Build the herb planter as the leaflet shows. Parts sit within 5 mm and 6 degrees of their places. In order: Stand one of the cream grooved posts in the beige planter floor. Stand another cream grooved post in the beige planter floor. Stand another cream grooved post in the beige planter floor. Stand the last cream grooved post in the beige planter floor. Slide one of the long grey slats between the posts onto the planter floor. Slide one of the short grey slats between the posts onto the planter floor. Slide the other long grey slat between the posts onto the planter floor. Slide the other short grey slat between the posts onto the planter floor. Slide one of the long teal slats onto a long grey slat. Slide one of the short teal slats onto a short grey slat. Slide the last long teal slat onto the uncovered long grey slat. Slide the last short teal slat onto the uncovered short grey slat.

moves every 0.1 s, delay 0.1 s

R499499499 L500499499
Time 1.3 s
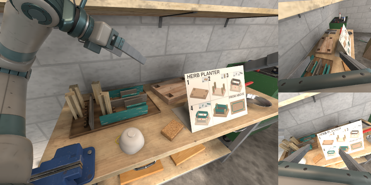C533 R587529319474558577593535505128e661548243 L493526357558555559571501429128e385533338 E520533

E492500
E470501
L499499499 E438502
E405503
E376504
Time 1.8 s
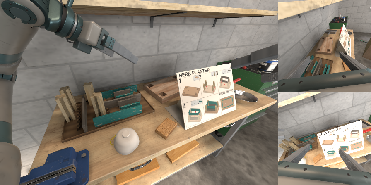C533 R573529331463558573592535518128e657548267 L474526355549555567580501440128e370533320 E512533

E357505
E349505
E354505
R501499499 E370504
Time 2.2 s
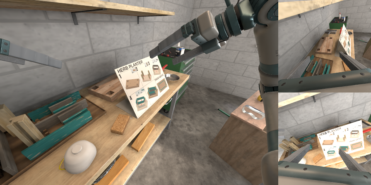C534 R503528354429558540566535566128e609548348 L408526318503555583600501496128e342533231 E478534

E397504
E431503
hold
hold
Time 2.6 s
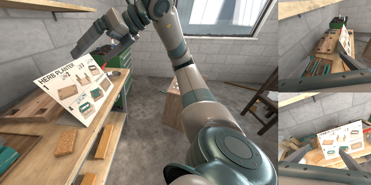C535 R451528344419558507532535588128e550547382 L380525272468555577593501537128e355532165 E453535

hold
hold
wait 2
R500500498 L502499498
R496501495501500500500 L503499493
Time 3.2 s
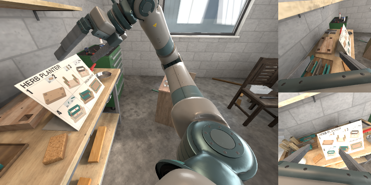C535 R448528342419558504530535589128e545547383 L378525268466555576591501540128e357532161 E451535

R489502489502500500500 L505499486
R477504480503500500500 L508499472
R465506471504499499500 L512499459
R456509464505499499500 L514499447
